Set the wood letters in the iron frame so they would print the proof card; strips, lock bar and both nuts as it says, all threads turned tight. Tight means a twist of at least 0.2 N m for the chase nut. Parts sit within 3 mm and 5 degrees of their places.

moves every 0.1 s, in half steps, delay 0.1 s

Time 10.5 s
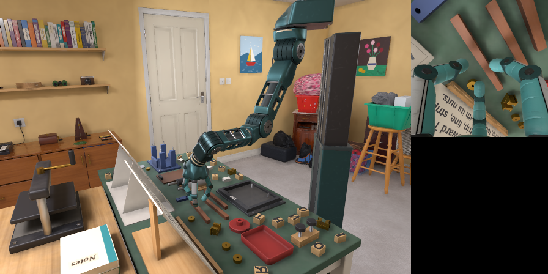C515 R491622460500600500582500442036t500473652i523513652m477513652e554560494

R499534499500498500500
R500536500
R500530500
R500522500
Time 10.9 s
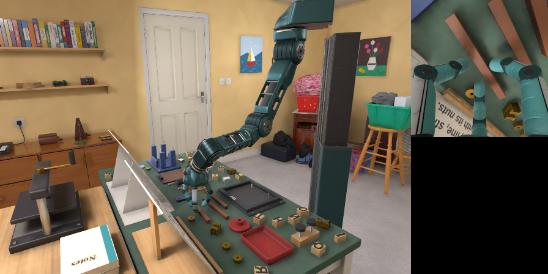C515 R490628460501600500582500443036t500473652i523513652m477513652e553559493

R500514500
R500506500
hold
R500500500
Rt500505500i496498500m504498500
Rt500511500i491495500m509495500
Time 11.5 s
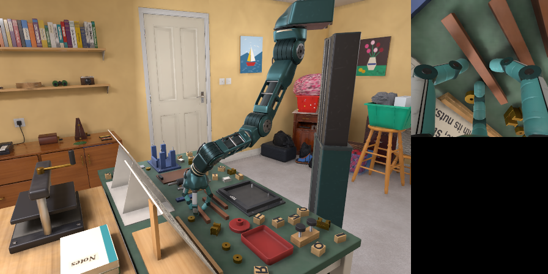C515 R490631460500600500582500443036t500473652i523513652m477513652e552558493

Rt500503499i496498499m504498499
Rt500501500i499499500m501499500
Rt500503500i499500500m503498500
Rt500504500i496498499m504498499
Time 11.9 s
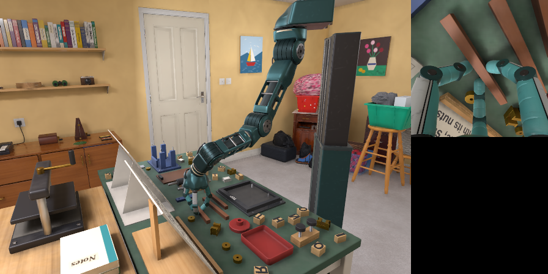C515 R490631460500600500582500443025t500479652i518510652m482510652e553558493

Rt500506498i492495497m508495497
Rt500507496i488493494m510494494
hold
Rm507496496
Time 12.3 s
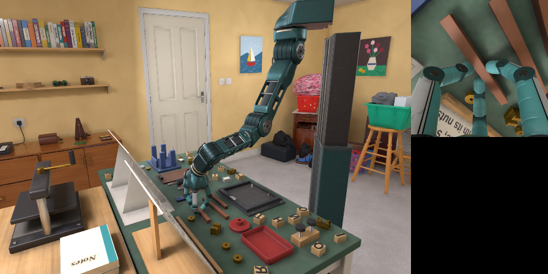C515 R490631460500600500582500443016t500484651i517510652m488507650e553558493

hold
hold
R500474500
R501450501
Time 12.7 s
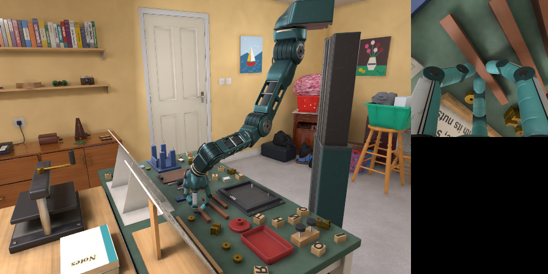C515 R490631460500600500582500443015t500485650i517510652m488507650e553558493

R515446508
R534456516
R561464528501498499500
R586470539501496499500
